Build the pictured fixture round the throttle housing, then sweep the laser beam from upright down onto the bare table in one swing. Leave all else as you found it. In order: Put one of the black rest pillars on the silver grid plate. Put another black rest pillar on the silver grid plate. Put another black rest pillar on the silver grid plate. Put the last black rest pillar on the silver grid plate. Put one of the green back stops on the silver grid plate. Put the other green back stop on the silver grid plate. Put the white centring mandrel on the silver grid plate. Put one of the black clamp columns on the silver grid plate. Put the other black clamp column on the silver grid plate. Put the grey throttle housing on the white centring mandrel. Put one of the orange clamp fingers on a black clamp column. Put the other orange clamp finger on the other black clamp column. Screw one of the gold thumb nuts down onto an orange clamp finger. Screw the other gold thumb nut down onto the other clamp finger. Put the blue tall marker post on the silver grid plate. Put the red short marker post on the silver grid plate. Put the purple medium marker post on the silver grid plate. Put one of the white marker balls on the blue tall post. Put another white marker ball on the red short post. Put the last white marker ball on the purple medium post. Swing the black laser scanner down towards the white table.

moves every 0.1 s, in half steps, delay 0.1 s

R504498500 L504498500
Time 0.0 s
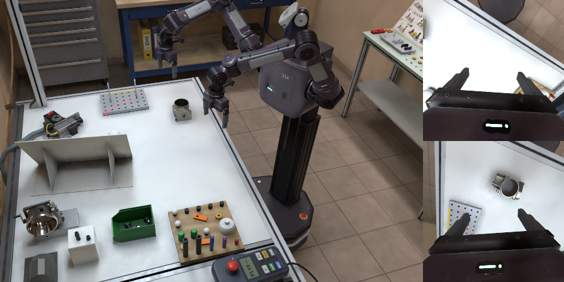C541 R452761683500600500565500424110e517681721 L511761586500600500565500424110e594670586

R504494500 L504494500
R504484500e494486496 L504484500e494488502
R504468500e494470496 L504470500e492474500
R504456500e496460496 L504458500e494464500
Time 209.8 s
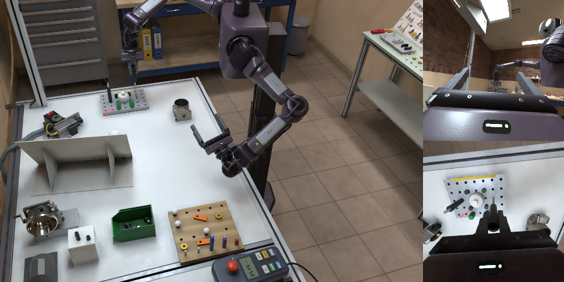C541 R406775701500600500595500530019e458679748 L500739560448443564577500563110e591732572

R502530502
R502542502
R502544502
R502544502
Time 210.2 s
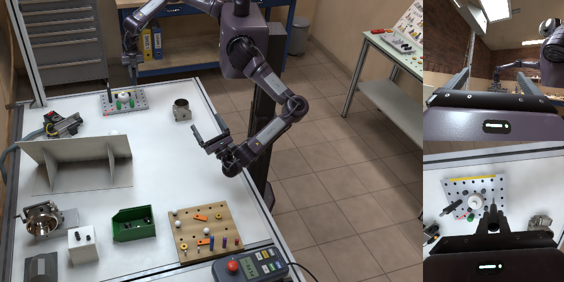C541 R406781701500600500595500530019e457682748 L500739560448443564577500563110e591732572

R504544502e493522490
R504546502e493522488
R502546502
R502544502
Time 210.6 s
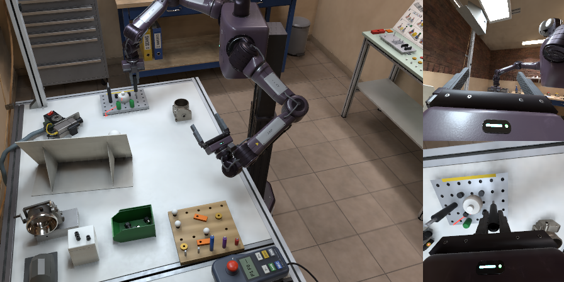C541 R406791701500600500595500530019e455688746 L500739560448443564577500563110e591732572

R502540502e494542498
R502528502e496532498
R502518504e498518496
R502510502e499510492 Le498502498
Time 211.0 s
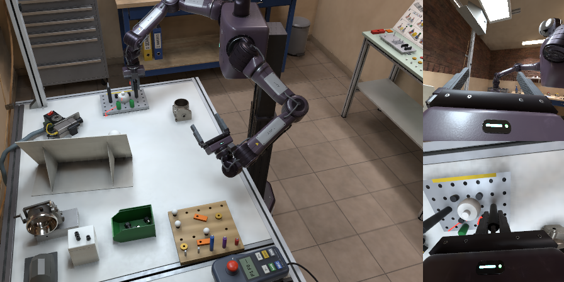C541 R406800701500600500595500530019e454694745 L499739560448443563577500563110e591732572

R504506502
R502504502
hold
hold
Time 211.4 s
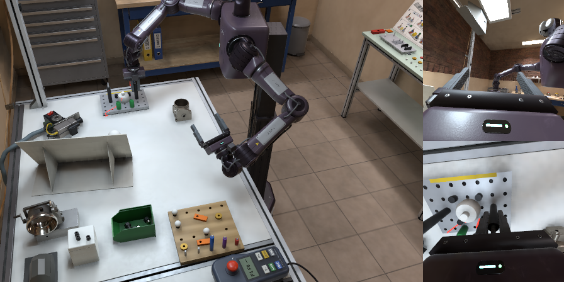C541 R406802701500600500595500530019e454696745 L500739560448443563577500563110e591731572

R502500502500500500511
hold
hold
hold
hold
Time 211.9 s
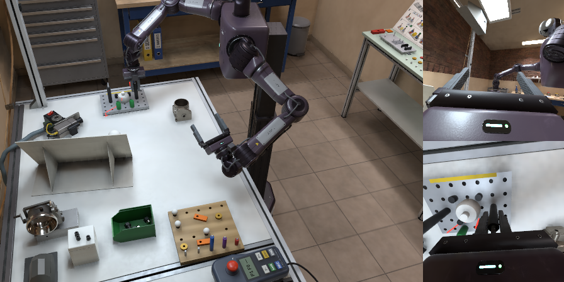C541 R406802701500600500595500530029e454696745 L500739560448443564577500563110e591732572

hold
hold
hold
R502482502
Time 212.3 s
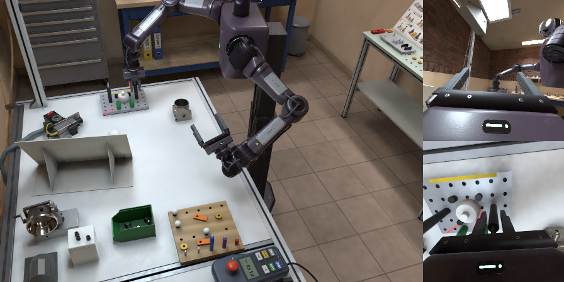C541 R406802701500600500595500530030e454696745 L500739560448443564577500563110e591732572

R502462502
R502450502
R504446502
R508436499496500502500
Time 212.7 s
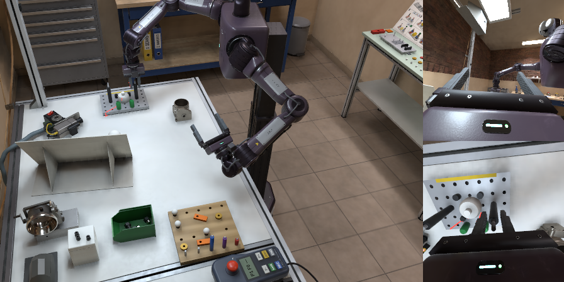C541 R406794701500600500595500530030e455691747 L500739560448443563577500563110e591732572

R520432493494500506540
R556442477492502505540e519468541
R591462462492504503540e518476535
R609490455498506500540
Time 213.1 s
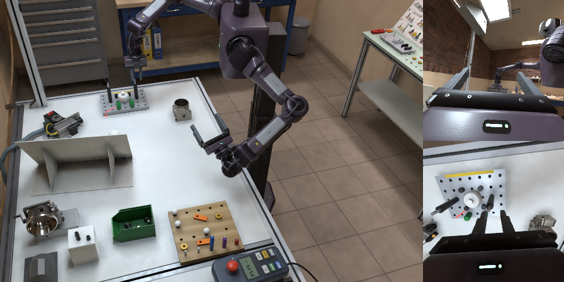C541 R414781697496600495596505529037e459684756 L499739560448443564577500563110e591731572

R615514453502506496540
R617528453504506494540
R615530453504506494500
R613532455504504494500e483514459
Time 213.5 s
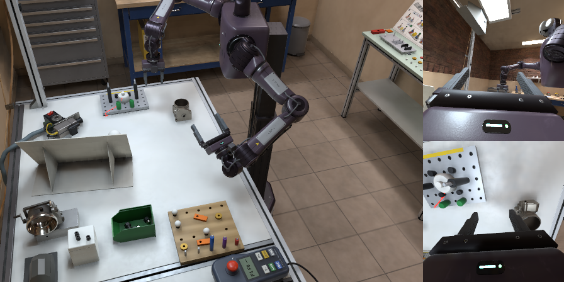C541 R439784686498600497597503524078e458687753 L500739559448443563577500563110e591732572

R611530457502504496500
R605526460502504498500
R588522465502504500500
R560522478
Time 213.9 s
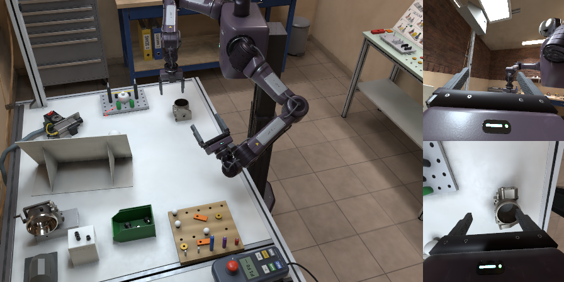C541 R459790678500600499598500522098e455690745 L500739560448443563577500563110e591732572

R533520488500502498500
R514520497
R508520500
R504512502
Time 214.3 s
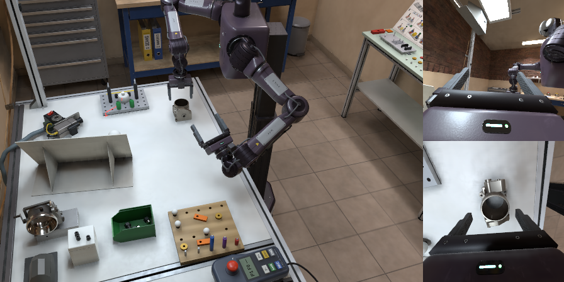C541 R468796674500600500598500520098e453695739 L499739560448443564577500563110e591732572

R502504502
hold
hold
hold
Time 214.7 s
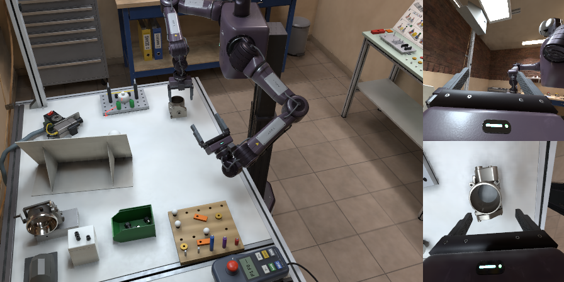C541 R468797674500600500598500520098e453696738 L500739560448443563577500563110e591732572

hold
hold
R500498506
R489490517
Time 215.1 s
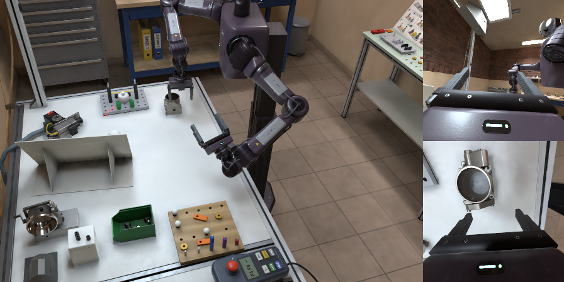C541 R468797674500600500598500520098e453695739 L500739560448443564577500563110e591732572

R478484531
R474486536e508480535
R474494532
R485508521
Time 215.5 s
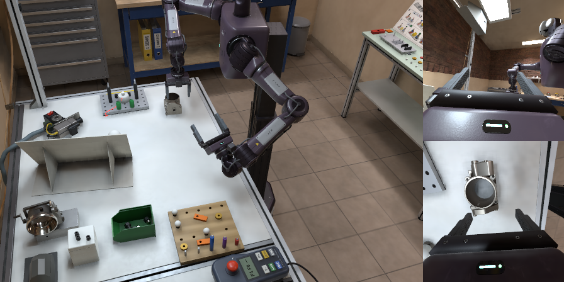C541 R463794680500600500598500520098e455692746 L500739560448443564577500563110e591731572

R495516510
R500512502500500502500
hold
hold
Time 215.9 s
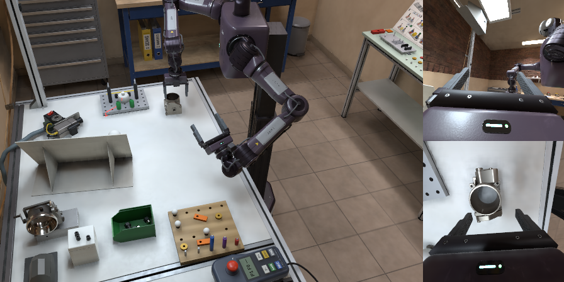C541 R462797681500600500598500520098e455693747 L500739560448443564577500563110e591731571

hold
hold
R491490515
R480484527
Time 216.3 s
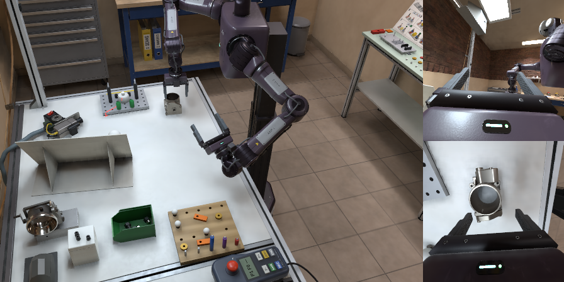C541 R462797682500600500598500520098e455693747 L500739560448443564577500563110e591731572

R476486529
R480494527498500498500
R489506517
R496516508
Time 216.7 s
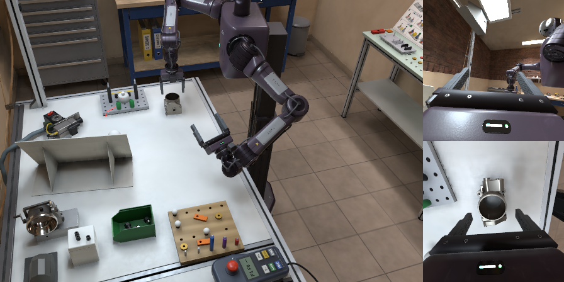C541 R456795687501600499598500520098e457692754 L500739560448443564577500563110e591731572

R500512502
hold
hold
hold
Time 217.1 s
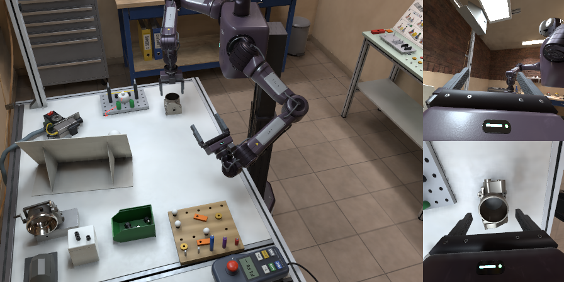C541 R456797687501600499598500520098e457693753 L500739559448443564577500563110e591731571

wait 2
R502500502
hold
R502502502
R502520502502498502500
R502538502502496502500
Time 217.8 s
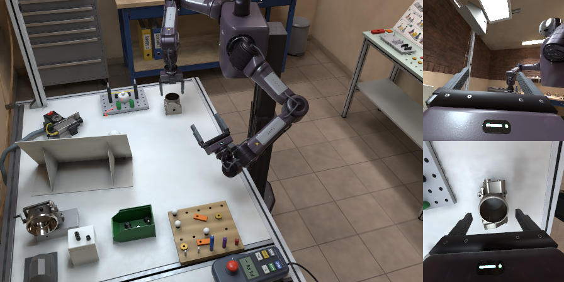C541 R456797687500600500598500520098e456694752 L500739560448443563577500563110e591731572

R502544502
R500540502500498500500e495520486
R502524502e497508490
R502506502
